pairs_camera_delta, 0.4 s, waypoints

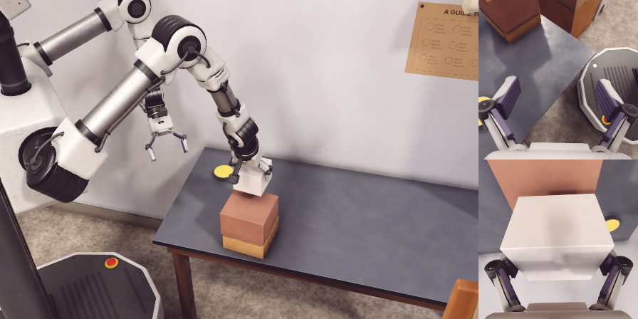R 39 41 1488, 16 53 83, -92 -23 32, 87. L -220 -10 1630, 32 92 -21, -92 26 -29, 96. Camera 1170, -2 -78 -62

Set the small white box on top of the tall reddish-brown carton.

R: position x=-9 y=+50 z=-28 rotation rx=-0.7 ry=-0.5 rz=-0.1 grip=-1 | L: position x=+0 y=+0 z=+0
